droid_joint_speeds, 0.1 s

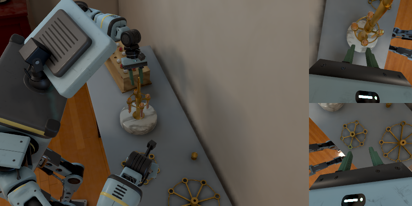R joints 106 50 -78 116 92 -70 -14, 469 -131 184, 8 44 -89, 98 -20 -1, 50. L joints -42 93 68 124 107 -66 -37, 410 332 194, 17 -44 -88, -94 -35 -1, 33. Torso joints 404. Base. Camera 481 -730 1220, 1 67 -74, 100 3 5

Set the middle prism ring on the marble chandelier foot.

[-0.17, -0.37, -0.31, 0.00, -0.47, 0.36, 0.34, 0.54, 0.14, -0.21, 0.05, -0.55, 0.22, -0.45, -0.67, 0.70, -0.004, 0.000, 0.000, 0.00]
